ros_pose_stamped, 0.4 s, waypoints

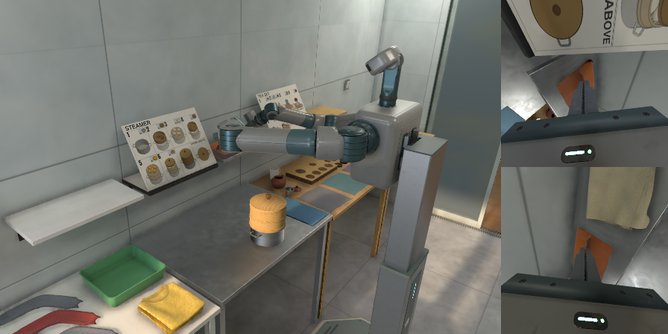R 871 -44 422, 73 25 -63, -64 -3 -76, 2. L 866 72 420, 72 -37 -59, 65 3 76, 2. Base. Camera -468 1455 1126, 58 -71 -40, -77 -64 1
right_pose: {position: {x: 0.8714, y: -0.0445, z: 0.4216}, orientation: {x: -0.684, y: 0.589, z: -0.218, w: 0.371}}
right_gripper: {position: 0.0023}
left_pose: {position: {x: 0.8660, y: 0.0720, z: 0.4203}, orientation: {x: 0.674, y: 0.584, z: 0.168, w: 0.420}}
left_gripper: {position: 0.0021}
base: {forward: 0.0000, left: 0.0000, turn_left: 0.000}

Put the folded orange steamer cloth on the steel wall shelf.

right_pose: {position: {x: 0.8549, y: -0.0449, z: 0.3958}, orientation: {x: -0.685, y: 0.589, z: -0.217, w: 0.369}}
right_gripper: {position: 0.0005}
left_pose: {position: {x: 0.8481, y: 0.0708, z: 0.3950}, orientation: {x: 0.672, y: 0.587, z: 0.170, w: 0.419}}
left_gripper: {position: 0.0000}
